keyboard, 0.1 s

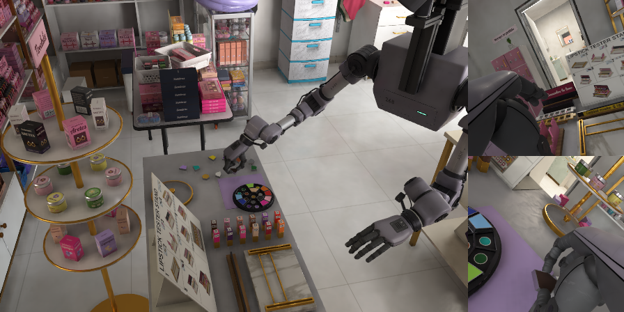R 0 1061 1368, -6 100 -3, -88 -7 -46, 11, tips 16 28 108, 22 63 110, 5 44 66, -11 40 59, -27 38 54. L 368 881 790, -54 84 -4, 73 49 47, 96, tips 15 12 123, 26 -105 124, 5 -106 125, -16 -106 122, -40 -102 103. Base. Camera 1102, 0 58 81, 100 0 0

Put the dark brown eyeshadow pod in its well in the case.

R> d9 s23 k1 e2 j1 x11 middle 0 1 -1 ring 0 1 -1
